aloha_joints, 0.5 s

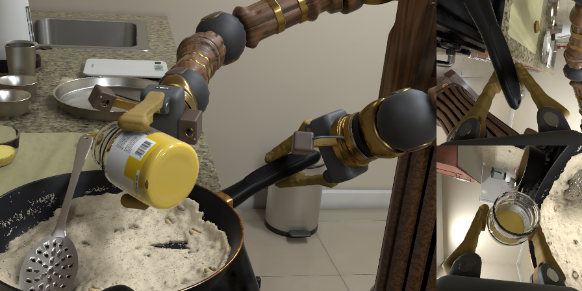R joints 60 37 115 75 -8 6 -16, 731 -177 172, 89 46 -6, -7 -1 -100, 73. L joints 96 6 58 82 -7 -22 6, 457 -159 88, -9 -82 -57, -4 -57 82, 19. Torso joints 481. Camera 1146 225 415, -76 -55 -36, -61 79 7
[1.681, 0.104, 1.005, 1.425, -0.122, -0.381, 0.097, 0.19, 1.043, 0.648, 2.007, 1.309, -0.133, 0.099, -0.274, 0.73, 0.481]

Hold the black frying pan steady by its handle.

[1.687, 0.098, 0.998, 1.422, -0.122, -0.383, 0.103, 0.00, 0.778, 0.467, 2.489, 1.259, -0.144, -0.062, -0.292, 0.64, 0.481]
